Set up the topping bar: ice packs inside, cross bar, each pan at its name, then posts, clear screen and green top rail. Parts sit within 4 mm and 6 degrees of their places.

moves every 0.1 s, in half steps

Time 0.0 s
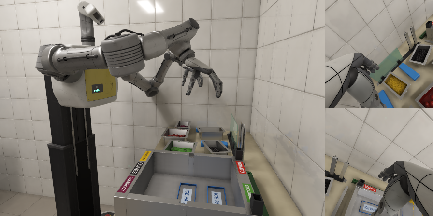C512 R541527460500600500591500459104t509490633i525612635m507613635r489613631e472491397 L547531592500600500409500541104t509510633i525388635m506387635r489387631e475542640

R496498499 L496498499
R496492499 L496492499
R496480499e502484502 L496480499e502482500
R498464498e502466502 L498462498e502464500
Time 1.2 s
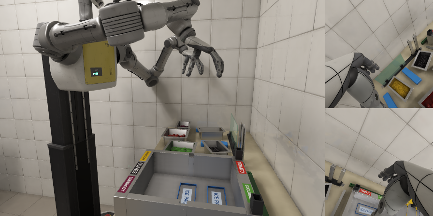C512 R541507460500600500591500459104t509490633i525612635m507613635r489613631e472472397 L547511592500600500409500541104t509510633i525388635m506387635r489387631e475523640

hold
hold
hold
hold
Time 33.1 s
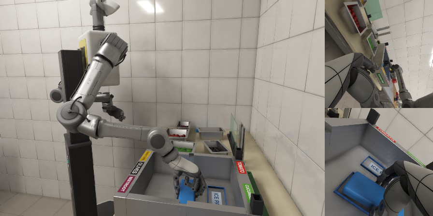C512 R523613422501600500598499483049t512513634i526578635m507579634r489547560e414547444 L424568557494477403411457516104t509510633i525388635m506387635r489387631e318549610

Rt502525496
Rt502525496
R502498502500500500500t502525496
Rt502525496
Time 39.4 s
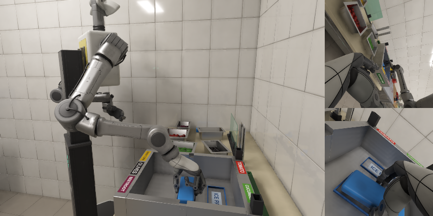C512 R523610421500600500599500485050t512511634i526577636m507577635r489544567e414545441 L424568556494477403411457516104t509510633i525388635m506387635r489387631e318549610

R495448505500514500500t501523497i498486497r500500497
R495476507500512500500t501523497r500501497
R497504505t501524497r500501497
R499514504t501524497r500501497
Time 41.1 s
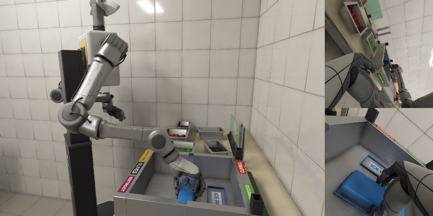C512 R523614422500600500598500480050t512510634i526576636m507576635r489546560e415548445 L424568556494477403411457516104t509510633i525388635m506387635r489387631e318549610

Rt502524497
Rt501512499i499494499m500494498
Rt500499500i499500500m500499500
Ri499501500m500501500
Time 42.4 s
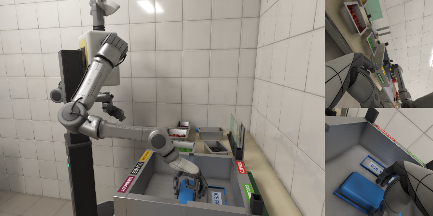C512 R523613422500600500598500480067t511506634i526589636m507589636r489544568e415548445 L424568556494477403411457516104t509510633i525388635m506387635r489387631e318549610

R500464502r500499503
Rt501503500
Rt500503500r500500501
R500498502
R500498502t500502500
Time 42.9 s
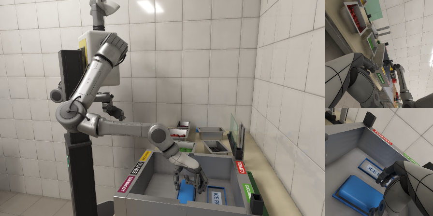C512 R523609422500600500598500480062t512511634i526589636m507589636r489544571e414547443 L424568556494477403411457516104t509510633i525388635m506387635r489387631e318549610

R500490502
R501474504
R504450514500498500500t500498500i500503499m500503499
R508428529500494500500
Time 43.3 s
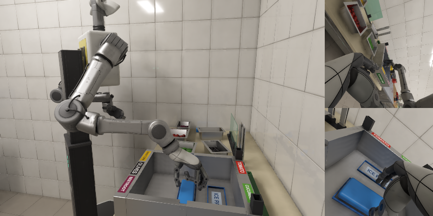C512 R524606422500600500598500480062t512512634i526589636m507589636r489544571e413545442 L424568556494477403411457516104t509510633i525388635m506387635r489387631e318549610

R513418549500490500500i500503500
R521424572500486498500e508492489
R527436589500482498500t500499500
R531452601500478498500
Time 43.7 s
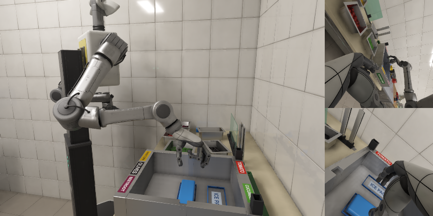C512 R528589436501600500599499489067t512510634i526593636m507592635r489544571e415543439 L424568556494477403411457516104t509510633i525388635m506387635r489387631e318549610

R532464604500474498500
R532474608502474498500
R534480608502474498500
R534486608502474498500
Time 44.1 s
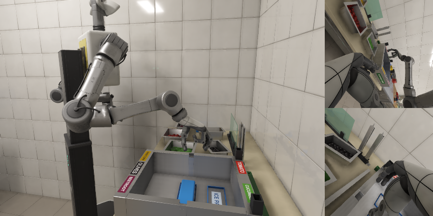C512 R534583457503600500600497507067t512509634i526593636m507592635r489544571e423545438 L424568557494477403411457516104t509510633i525388635m506387635r489387631e318549610

R534490610502472498500
R533494610502472498500
R533496610502474498500
R532496608502474498500
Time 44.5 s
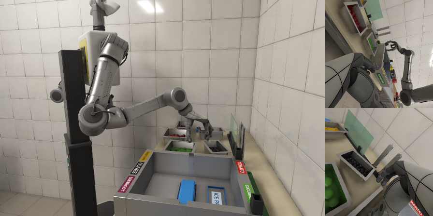C512 R541582479504600501596496526067t512509634i526593636m507592635r489544571e436550440 L424568557494477403411457516104t509510633i525388635m506387635r489387631e318549610

R533498610504474497500
R533500610504474497500
R533502610502474498500
R533502610502474498500
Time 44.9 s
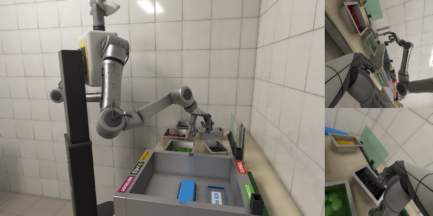C512 R548582502506600502590494544067t512509634i526593636m507592635r489544571e451555446 L424568557494477403411457516104t509510633i525388635m506387635r489387631e318549610

R532502608504474497500e573522544
R532500608503474495500
R532502608503474495500
R532502608504474497500
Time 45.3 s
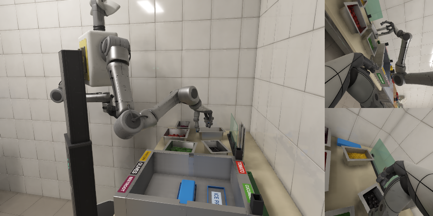C512 R555583525507600505580491559067t512509634i526593636m507592635r489544571e466559455 L424568557494477403411457516104t509510633i525388635m506387635r489387631e318549610

R532502608504474497500
R532502608504474497500
R532504606504474497500
R532504606502474498500
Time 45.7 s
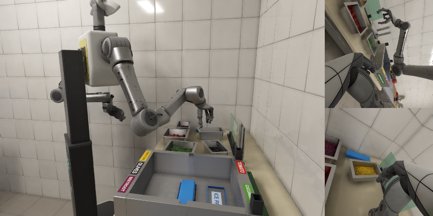C512 R562584547507599508567490573067t512509634i526593636m507592635r489544571e482559466 L424568557494477403411457516104t509510633i525388635m506387635r489387631e318549610

R530504607504474497500
R532506608504474497500
R532508608504474497500
R532508608504474499500e558488578
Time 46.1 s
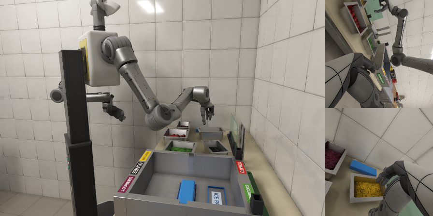C512 R569586570507599510552488585067t512509634i526593636m507592635r489544571e497557480 L424568557494477403411457516104t509510633i525388635m506387635r489387631e318549610

R530512605504474499500
R532514606506474497500
R532520604504476497500
R532526604504478499500
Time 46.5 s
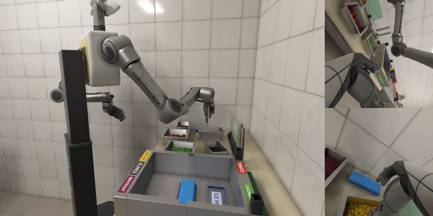C512 R576589592505599513536486592067t512509634i526593636m507592635r489544571e509553497 L424568557494477403411457516104t509510633i525388635m506387635r489387631e318549610

R529536601504482499500
R526546595504488497500
R521554574502492498500
R513552549
